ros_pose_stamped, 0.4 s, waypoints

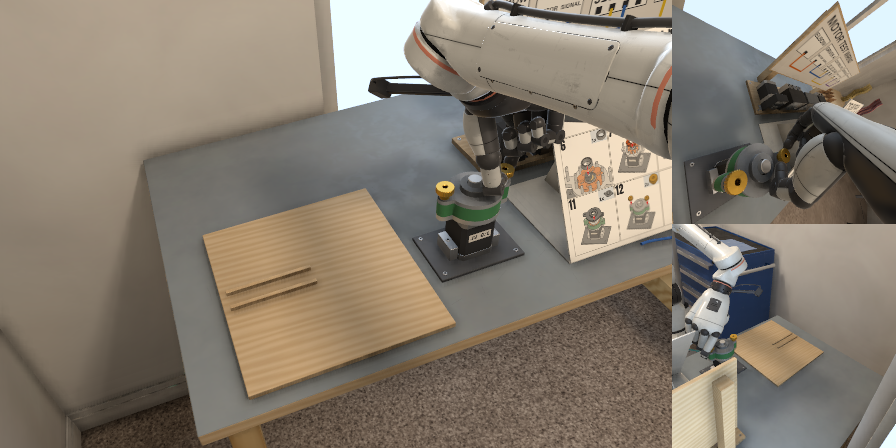R 542 -203 123, -22 -12 -97, 46 -89 1, 14, tips 24 42 155, 25 91 156, 9 62 95, -14 59 83, -31 57 75. Camera 107 315 635, 65 -35 -67, -53 -85 -7
pose: {position: {x: 0.5416, y: -0.2029, z: 0.1227}, orientation: {x: 0.964, y: 0.232, z: -0.124, w: 0.034}}
gripper: {position: 0.0138}
thumb: {thumb_x: 0.0242, thumb_y: 0.0415, thumb_z: 0.1549}
index: {index_x: 0.0247, index_y: 0.0911, index_z: 0.1565}
middle: {middle_x: 0.0091, middle_y: 0.0621, middle_z: 0.0947}
ring: {ring_x: -0.0140, ring_y: 0.0593, ring_z: 0.0831}
little: {little_x: -0.0310, little_y: 0.0574, little_z: 0.0753}

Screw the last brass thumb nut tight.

pose: {position: {x: 0.5447, y: -0.2059, z: 0.1232}, orientation: {x: 0.864, y: 0.486, z: -0.113, w: 0.067}}
gripper: {position: 0.0140}
thumb: {thumb_x: 0.0240, thumb_y: 0.0424, thumb_z: 0.1550}
index: {index_x: 0.0239, index_y: 0.0918, index_z: 0.1564}
middle: {middle_x: 0.0091, middle_y: 0.0613, middle_z: 0.1052}
ring: {ring_x: -0.0139, ring_y: 0.0574, ring_z: 0.0928}
little: {little_x: -0.0307, little_y: 0.0566, little_z: 0.0804}
